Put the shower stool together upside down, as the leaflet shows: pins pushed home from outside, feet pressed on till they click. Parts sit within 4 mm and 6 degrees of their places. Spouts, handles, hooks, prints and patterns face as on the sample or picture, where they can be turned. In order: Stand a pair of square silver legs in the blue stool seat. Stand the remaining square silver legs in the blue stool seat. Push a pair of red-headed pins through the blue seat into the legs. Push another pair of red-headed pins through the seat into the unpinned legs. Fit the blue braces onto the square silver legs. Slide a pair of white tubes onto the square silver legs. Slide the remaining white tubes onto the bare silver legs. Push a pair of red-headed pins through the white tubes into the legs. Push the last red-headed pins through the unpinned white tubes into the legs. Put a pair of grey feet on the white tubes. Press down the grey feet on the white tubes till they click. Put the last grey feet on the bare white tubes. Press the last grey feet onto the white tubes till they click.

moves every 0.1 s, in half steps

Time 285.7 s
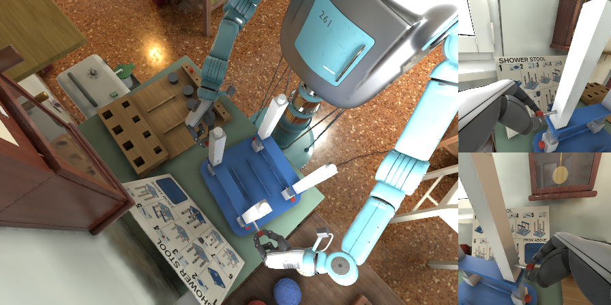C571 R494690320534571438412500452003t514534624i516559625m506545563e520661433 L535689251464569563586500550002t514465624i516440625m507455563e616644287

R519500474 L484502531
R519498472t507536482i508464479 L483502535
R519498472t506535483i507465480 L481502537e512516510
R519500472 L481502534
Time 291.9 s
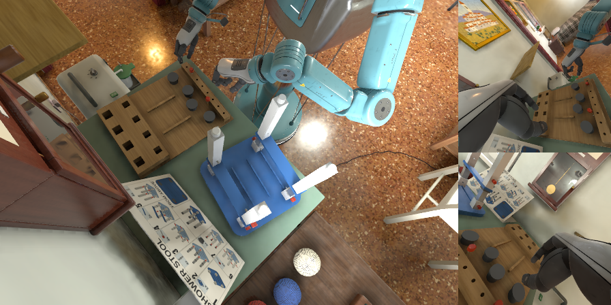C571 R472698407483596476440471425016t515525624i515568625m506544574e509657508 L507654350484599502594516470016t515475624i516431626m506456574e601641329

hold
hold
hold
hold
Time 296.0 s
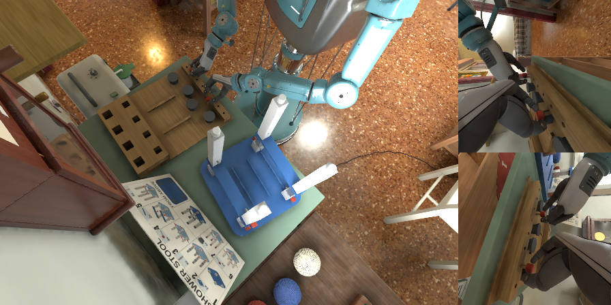C571 R477723413430571504494500400012t515528624i515566625m506544574e513660502 L495723381443571458559500420010t515472624i515436626m506456574e599664357

Rt500504500i500496500 Lt500495500i501507499
Rt500503500i500496500 Lt500496500i501507500
Rt500503500i500496500 Lt500496500
Rt499503500i500495500 Lt500497499i500503499
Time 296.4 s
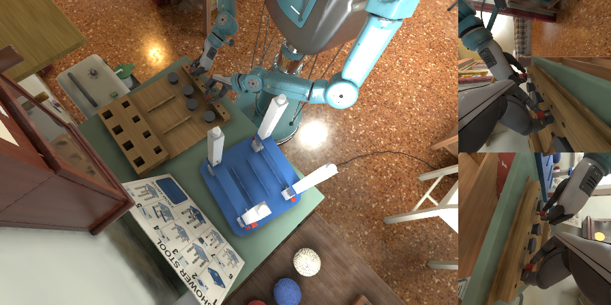C571 R477723413430571504494500400007t516531624i516562625m506544574e513660502 L495723381443571458559500420006t515469625i516440627m506456574e599664357

Rt499503500i500495500 Lt501492497i501507496m500500498
Rt500501499i500498499 Lt501487496i502512495m500500497
Rt501506498i501494497m500500498 Lm500500497
Rt502511497i502489496m500500497 Li502512496m500500497
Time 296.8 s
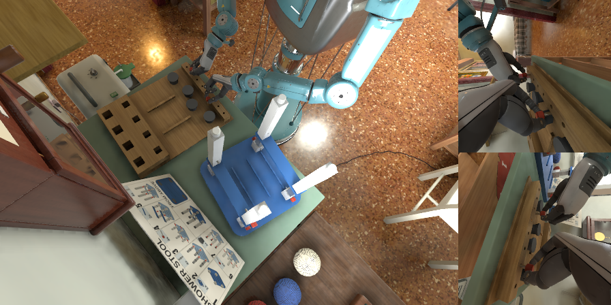C571 R477723413430571504494500400005t515532624i516559625m506544573e513660502 L495723381443571458559500420004t515468624i516441625m506456572e599664357

Rt502512496i502489496m500500497 Lm500500497
Rm500500497 Lm500500497
Rt501512497m500500497 Lm500500497
Rm500500497
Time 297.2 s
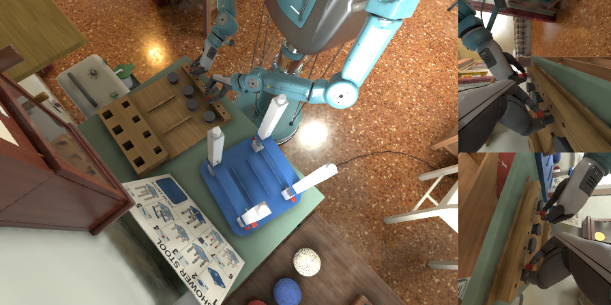C571 R477723413429571504494500400004t516532624i516559625m507544570e513660502 L495723381443571458559500420004t515468624i516441625m506456568e599664357

Rm500500497 Lt502488496m500500497
hold
Rm500500497 Lm500500497
R500490500 L500490500
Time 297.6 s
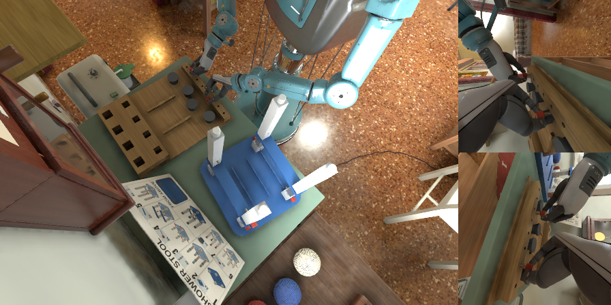C571 R477723413430571504494500400004t515533624i516559625m507544566e513660502 L495722381443571458559500420004t515468624i516441625m507456565e599664357

R500474500m500500497 L500474500
R500458500498500499500 L500454500503498499500m500499498
R500452500496502495500m500501498 L500438500506498497500
R498454499490508492500 L500422496515494494500
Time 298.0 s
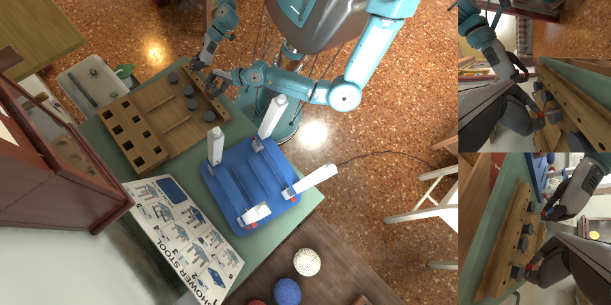C571 R478714413431572503493498400005t515533624i516559625m507545564e510658505 L495712381445573460560502420005t515468624i516441625m507455563e599663353

R494464499484512487500 L502408492523490492500
R494476499480516482500e495496513 L507400488531488490500
R493480501478516481500 L510394482534488489500
R493484501478516481500 L513392477534488489500
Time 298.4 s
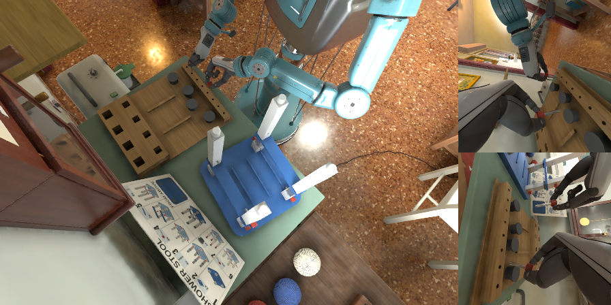C571 R477709413441581500481486403005t515533624i516559625m507545563e509657507 L497691378453584472568514428005t515468624i516441625m507455563e599656344

R494486499479516479500 L516392475531488490500
R494488499481516480500 L519392474531488490500
R491490500480514482500 L520394472531488490500
R491490500482514483500 L521394470530490491500
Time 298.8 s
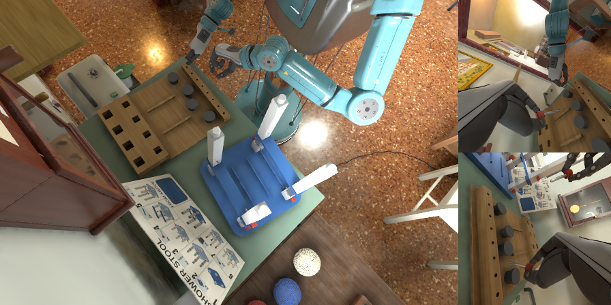C571 R475707413452588493468475409005t515533624i516559625m507545563e511658510 L501669373461592488575524438005t515468624i516441625m507455563e600648334

R493490501483514481500 L522394469530490491500
R495490502483514481500 L523396467530490491500e508458468
R495492502483514481500 L523396467530490491500
R495492502483514481500 L524396470532490492500
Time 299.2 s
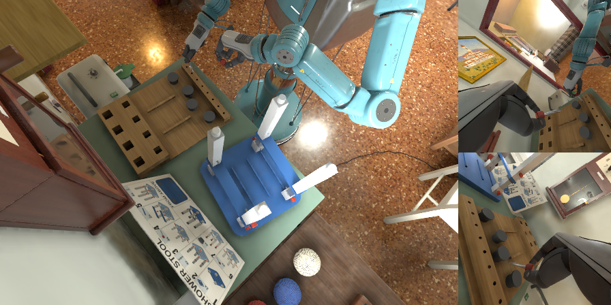C571 R475705412464592487455470416005t515533624i516559625m507545563e512658511 L506647367467594506581531450005t515468624i516441625m507455563e602638327

R496490503483514481500 L524396470532490492500
R498488504483514481500 L523402471530490491500
R500488504485514482500 L522410473527492492500
R500490504488510484500 L519426478523494495500
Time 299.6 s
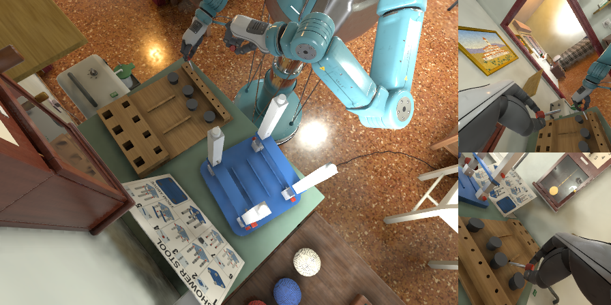C571 R475703413475594479443468425005t515533624i516559625m507545563e514659513 L511627362471593524585536462005t515468624i516441625m507455563e603629322

R501492503491508488500 L513446484518496496500
L507468492511496497500
R502498501496502498500
hold
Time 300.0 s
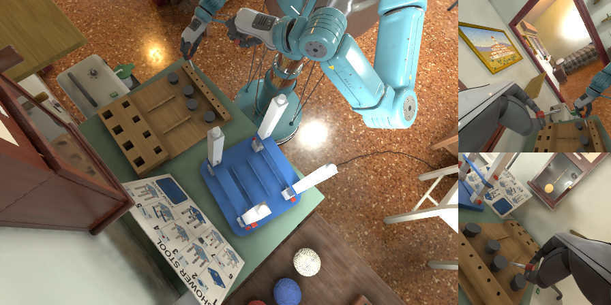C571 R475702413478594476439467428005t515533624i516559625m507545563e514659514 L513621361472591529587537467005t515468624i516441625m507455563e603627320

R500500500500500500500
hold
Rt502512496i501490497
hold
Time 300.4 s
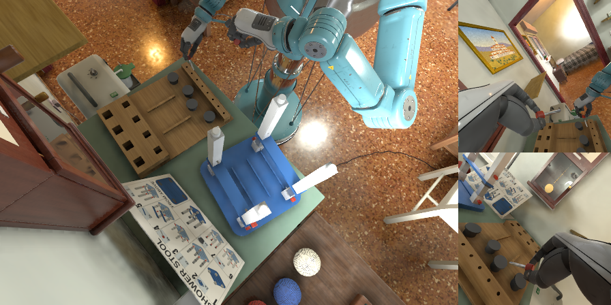C571 R475702413478595476439467428005t515533624i516559625m507545563e514659514 L513621361472591529587537467005t515468624i516441625m507455563e603627321

Re487492502 L501500498
Re476484503
Re470478504
hold
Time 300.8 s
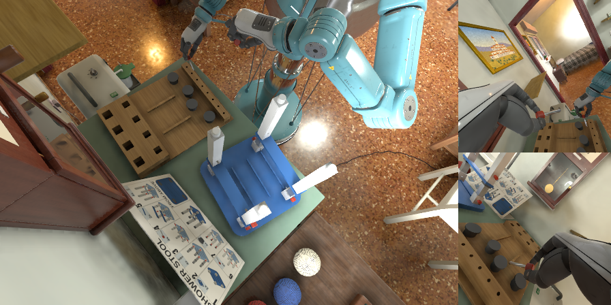C571 R475702413478594476439467428004t516533624i516560625m507545563e511657515 L513621361472591529587537467005t515468624i516441625m507455563e603627320

hold
hold
hold
B500503502
B498512508
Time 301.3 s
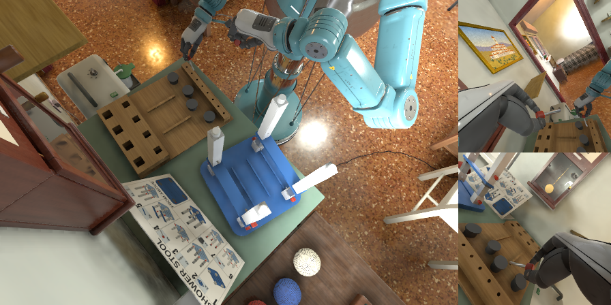C571 R475702412478595476439467427004t516533624i516560625m507545563e510656514 L513621360472592529587537467005t515468624i516441625m507455563e604627320

L501500498 B495525518
B492539528
B489549535
L503500495502500501500 B487556540
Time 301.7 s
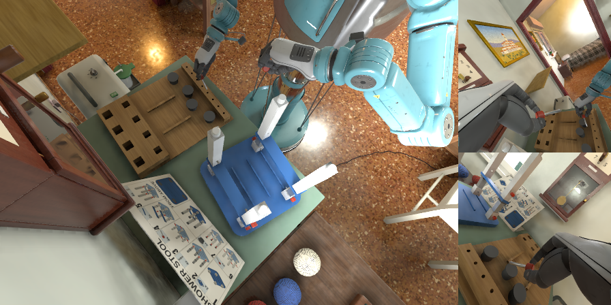C571 R491702388480595474446467422004t516534624i516560625m507545563e515656496 L533621339470592526589537475005t515468624i516441625m507455563e623627310

R502500501 B487559542
B487558542
B488553538
B490546533
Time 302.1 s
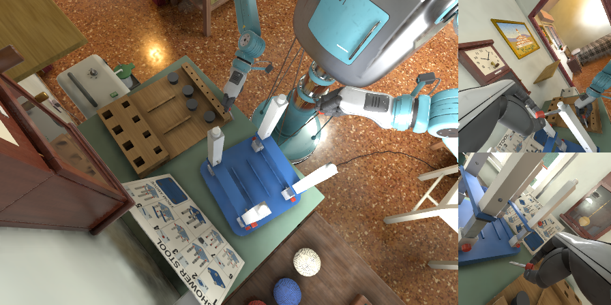C571 R515702357483595472456468416004t516534624i516560625m507545563e526656467 L564621313466591523592538486005t515468624i516441625m507455563e657627295

B492535526
B495522517
B498509507
hold
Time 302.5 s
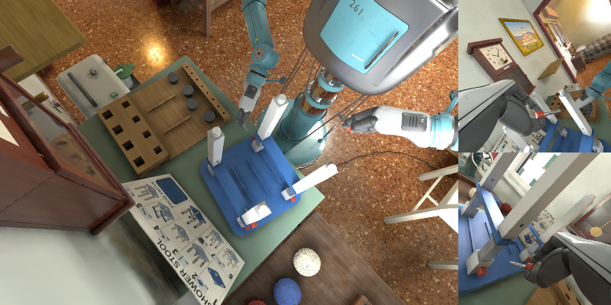C571 R525702347484595471460467414004t516534624i516560625m507545563e532656454 L575621306465591522592538490005t515468624i516441625m507455563e672627291

hold
hold
hold
Rt501510497i502488496
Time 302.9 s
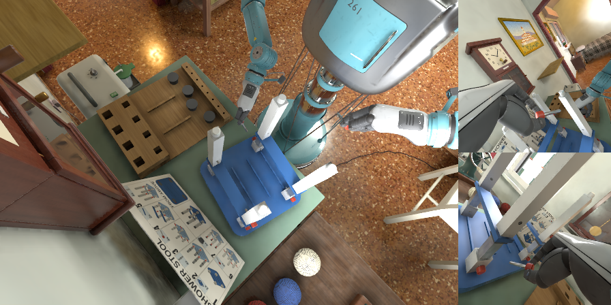C571 R524702347485595471460467414004t516533624i516560625m507545563e532656455 L574621306465591521592537490005t515468624i516441625m507455563e672627291

hold
hold
R500496503497502494500t501514495i503484494 L508508489504498498500t502484495i502516494
R502490504495506487500t501515495 L518518478508494497500t502483495i502517494
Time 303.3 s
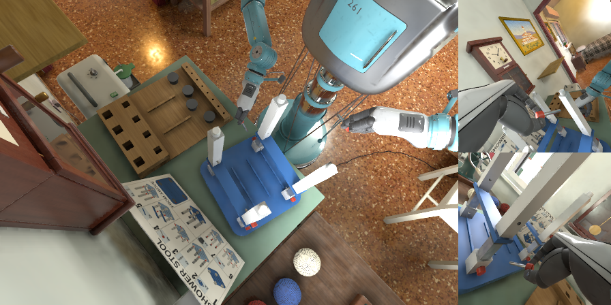C571 R524702348487595470458467415004t516533624i516560625m507545563e532656455 L575622305466591523593537492004t515468624i516441625m507455563e673627291

R502486507493510482500t501516495i503483494 L529534464515490495500
R503484508490514476500 L540548452521488492500i503517493
R503482508487516471500 L544564442525486491500
R504480507487516468500 L547576440525484491500
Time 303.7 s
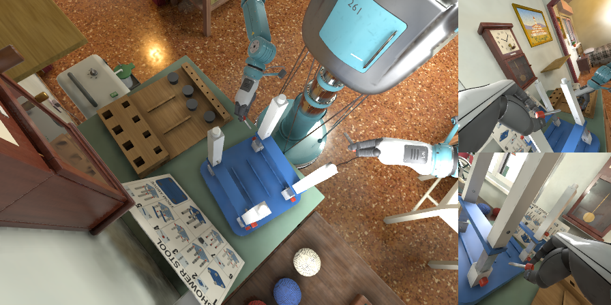C571 R525698349501593463444470423004t515533624i517559625m507545563e533656458 L583633295468588534594532506004t515468624i516442625m507455562e683627295

R506482506488516469500 L543586438525482491500
R507484504488516469500 L538592440524482490500
R507486504488516469500 L530596443524482490500
R509486503488516469500 L521600446524480490500
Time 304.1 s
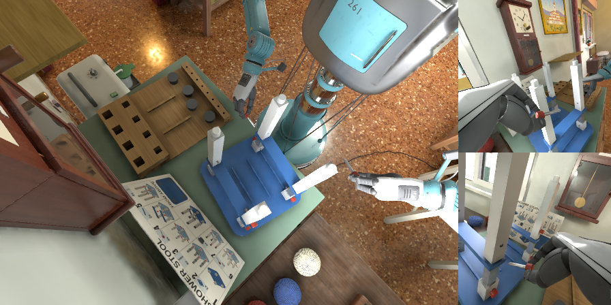C571 R527694350517587454430478432004t515533624i517559625m507545563e535657461 L591652283468583545594523524004t515468624i516442625m507455562e690632300

R510488504489516471500t503517494 L509602450524480490500
R510488504489516471500 L498604453524480490500
R510490504489514471500 L482602455524480490500
R510490504491514472500e509502511 L471602458524480490500
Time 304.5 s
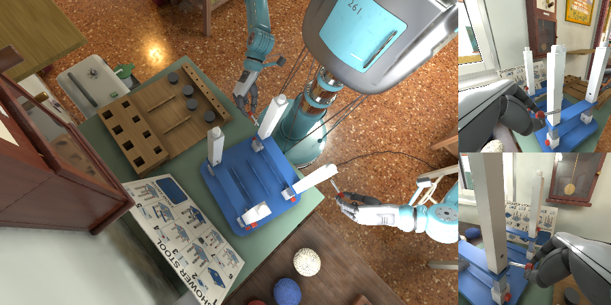C571 R530692350529579446419490442004t516533624i517560625m507545563e538659464 L589674274466576556591511540004t515468624i516442625m507455562e683640302

R510492507491512475500 L461592465520480491500
R507492507492512479500 L458578474517482491500
R509496505494508483500 L461558482511486494500
R506496503496506490500 L471538489507492496500
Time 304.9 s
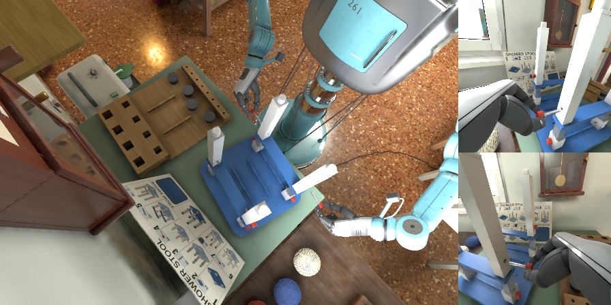C571 R532690351536571439414499448004t516533624i517560625m507545563e540660466 L581688269464571561586501551004t515468624i516442625m507455562e669646303

R503498503497502494500 L484520493503496497500
R501500501
hold
hold
hold
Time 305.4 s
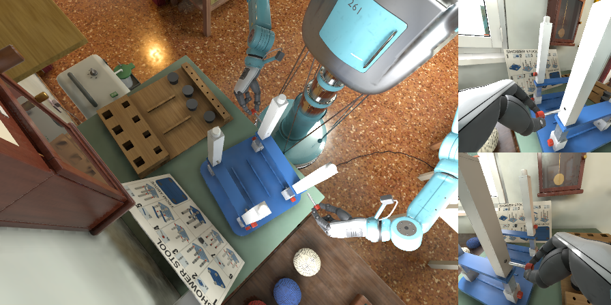C571 R532690351537570439414500449004t516533624i517560625m507545563e541660467 L580690269464571561586500551004t515468624i516442625m507455562e666646302

R503500494501502501500 L497498506
R507500487501506501500 L493498513
R510500484 L492500514500502500500
R510500484 L492500514
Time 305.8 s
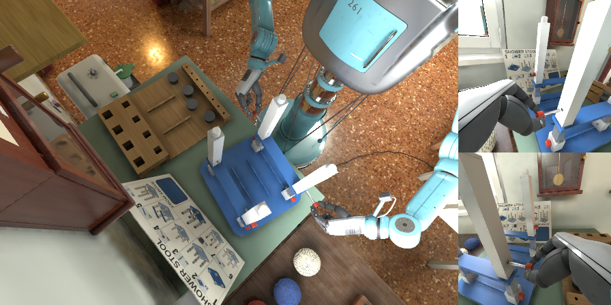C571 R533690349535570438413500451004t516533624i517560625m507545563e543662464 L579690271464571561586500551004t515468624i516442625m507455562e667647303

R508500486 L490500516
R507500487 L492500514
R505500491 L496500510
hold
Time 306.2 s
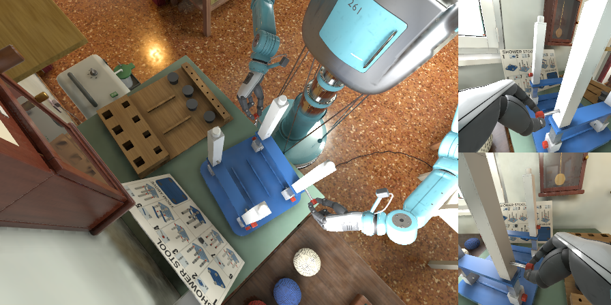C571 R535690347534571438413500451004t515534624i517560625m507545563e544663462 L577690273464571561586500551004t515468624i516442625m507455562e667647304

hold
hold
hold
R504498498t504520493i503480492 L499500504t504478492i504520492
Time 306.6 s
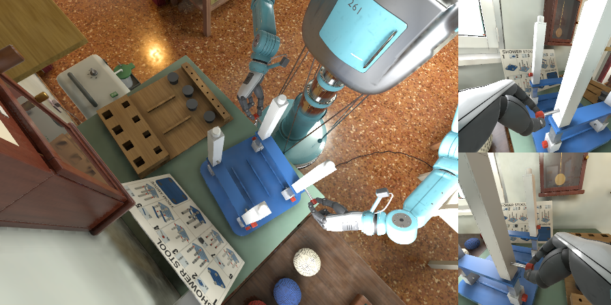C571 R535690347534571438413500451004t515534624i517560625m507545563e544663462 L577690273464571561586500551004t515468624i516442625m507455562e667647304

R507498496t505532485i505469484 L499498507t505467485i506531484m500500501
R511498488t506535482i506465481 L495498514t505463481i506535480
R514498480t506536482i506464480 L489500523t506464482i505536479
R515500476 L485502530t507464482
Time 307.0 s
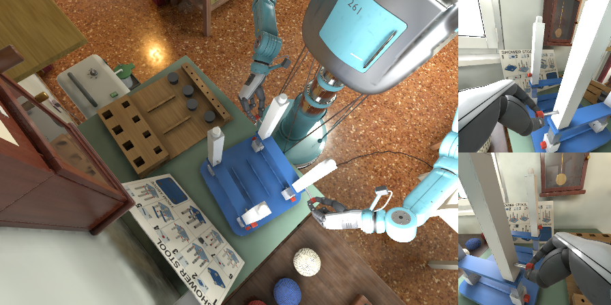C571 R536690345534571438413500451003t515535623i516559625m507545563e545663460 L577689275464571560586500551003t513466624i516442625m507455563e668648304

R518500473t507535482 L484502534m500500499
R518500473 L481502534
R518500473 L481502534
R516500474 L482502533
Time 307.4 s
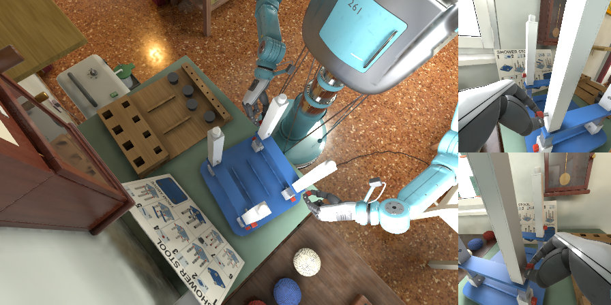C571 R539690340534571438413500451003t515535623i516559625m507545563e547665455 L573689280464571560586500551003t513466624i516442625m507455562e669649305

R514500477 L485502527
R511500483 L490502519
Rt505535482 L492502517
hold
